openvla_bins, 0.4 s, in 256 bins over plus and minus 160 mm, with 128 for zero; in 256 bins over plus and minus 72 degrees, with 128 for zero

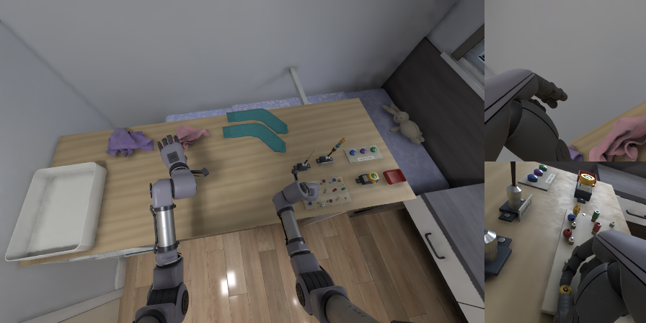R 305 126 898, -3 10 99, 100 3 3, 1, tips 15 34 107, 22 56 109, 5 44 69, -11 40 61, -27 38 56. L -262 -41 745, -30 -9 95, 31 93 18, 96, tips 15 12 123, 26 -105 124, 5 -106 125, -16 -106 122, -40 -102 103. Base. Camera 1673, 0 -43 -90

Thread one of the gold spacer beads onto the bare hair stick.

128 128 128 128 128 128 0 128 128 128 128 127 128 128 128 125 128 129 125 128 128 126 128 128 128 128 128 128 255 128 128 128 128 128 128 128 128 128 128 128 128 128 128 128 128 128 128
